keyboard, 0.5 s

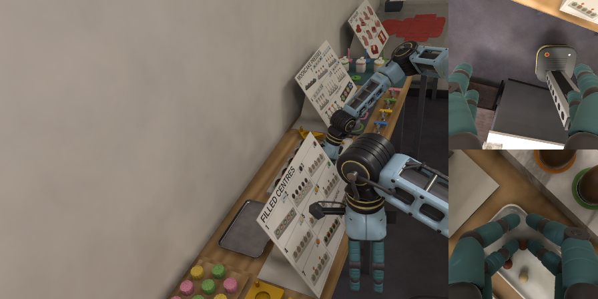R 173 945 1134, -49 86 -13, -25 0 97, 5, tips 19 -11 130, 19 11 130, -19 12 130, -19 -13 131. L 145 599 463, 0 100 0, 23 0 97, 112, tips 19 66 131, 19 -66 131, -19 -66 131, -19 66 131. Base. Camera 1823, -11 56 82, 98 19 0

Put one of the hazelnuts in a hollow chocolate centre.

R> z2 thumb 0 -2 1 index 0 3 1 middle 0 4 2 ring 0 -3 1
